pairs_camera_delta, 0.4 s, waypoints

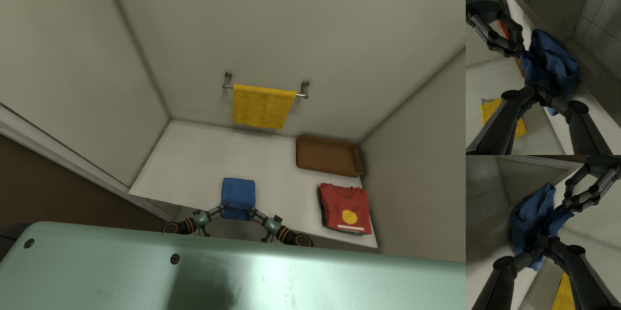R 87 255 709, -68 -33 66, -49 -46 -74, 0, tips 0 -6 145, 12 -2 145, -12 7 147. L -47 247 716, 78 -22 59, -48 40 78, 0, tips 0 2 146, 12 0 147, -12 -9 148. Base. Head 5 57. Camera 790, 0 -54 -84

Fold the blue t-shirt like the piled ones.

R: position x=+1 y=+12 z=+3 rotation rx=+6.2 ry=+2.4 rz=-4.8 thumb thumb_x=+0 thumb_y=+13 thumb_z=-6 index index_x=+0 index_y=-6 index_z=-4 middle middle_x=+0 middle_y=-13 middle_z=-6 | L: position x=-1 y=+12 z=+3 rotation rx=+6.7 ry=-1.7 rz=+3.9 thumb thumb_x=+0 thumb_y=-15 thumb_z=-8 index index_x=+0 index_y=+12 index_z=-6 middle middle_x=+0 middle_y=+15 middle_z=-7 | base forward=+0 left=+0 turn_left=+0.0
